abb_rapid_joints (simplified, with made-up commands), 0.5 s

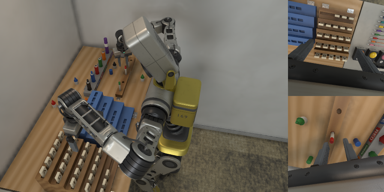R joints 109 79 -112 115 -88 86 -89, 372 -362 125, 0 0 -100, 83 56 0, 37. L joints 12 126 15 113 134 -99 28, 290 342 361, 0 0 -100, 0 100 0, 110. Torso joints 432. Base. Camera -73 776 1159, 17 -65 -74, -97 -26 0
T_ROB_R: MoveAbsJ [109.2,78.7,-111.8,114.6,-88.1,85.6,-88.7], v10, fine, tool0;
T_ROB_R: g_MoveTo 36.6;
T_ROB_L: MoveAbsJ [11.6,125.5,15.4,113.1,133.7,-98.5,27.9], v10, fine, tool0;
T_ROB_L: g_MoveTo 110.0;
Set_torso [431.8];
Set_base [0.0,0.0,0.0];

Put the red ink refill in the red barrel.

T_ROB_R: MoveAbsJ [109.2,81.1,-111.6,116.0,-88.6,86.5,-89.5], v30, fine, tool0;
T_ROB_L: MoveAbsJ [11.7,125.6,15.4,113.2,133.7,-98.5,27.9], v10, fine, tool0;
Set_base [-0.1,0.0,0.0];
